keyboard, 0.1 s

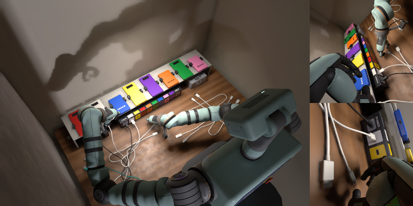R 31 1265 680, 12 95 28, -91 0 40, 13, tips 14 22 91, 14 57 91, 5 37 62. L -170 1032 560, -7 100 6, -65 0 -76, 11, tips 14 -23 91, 14 -56 92, 5 -37 62. Base. Camera 2074, 2 84 54, 100 -2 0

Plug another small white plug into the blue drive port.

R> r10 x1 L> x1
